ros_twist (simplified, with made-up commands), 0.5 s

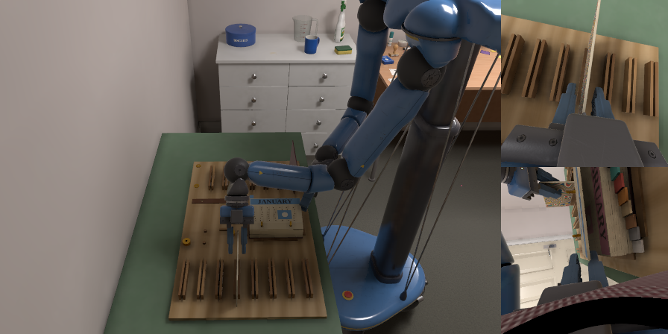R 334 209 76, 44 86 -26, 3 -31 -95, 16. L 549 403 93, 1 64 -77, 100 -1 0, 26. Base. Camera 525 1143 973, -1 -79 -62, -100 2 0

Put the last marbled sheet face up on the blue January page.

right_twist: {linear: {x: -0.021, y: -0.010, z: 0.000}, angular: {x: 0.00, y: 0.00, z: 0.06}}
right_gripper: {position: 0.015}
left_twist: {linear: {x: 0.000, y: -0.012, z: -0.016}, angular: {x: 0.00, y: 0.00, z: 0.00}}
left_gripper: {position: 0.017}
cmd_vel: {linear: {x: 0.000, y: 0.000}, angular: {z: 0.000}}
